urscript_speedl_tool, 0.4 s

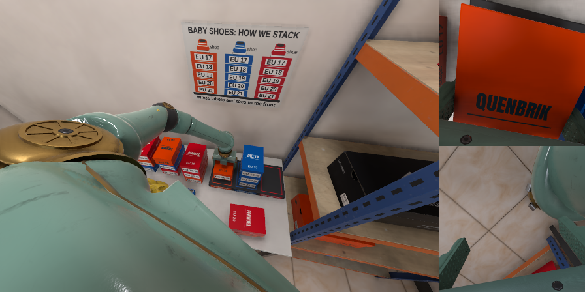R 233 946 -281, 0 100 0, -75 -1 66, 110. L 29 697 435, 1 100 0, 98 -1 -19, 98. Base. Head 41 50. Camera 1506, 0 77 64, 100 0 0

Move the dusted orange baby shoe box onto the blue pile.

speedl(in_tool([0.000, 0.000, 0.000, 0.00, 0.00, 0.00]), a=5) # right
rq_move(0) # right
speedl(in_tool([0.000, 0.002, -0.107, 0.00, 0.00, 0.00]), a=5) # left
rq_move(37) # left
set_base([0.000, 0.000, 0.000])
set_head([0.00, 0.00])
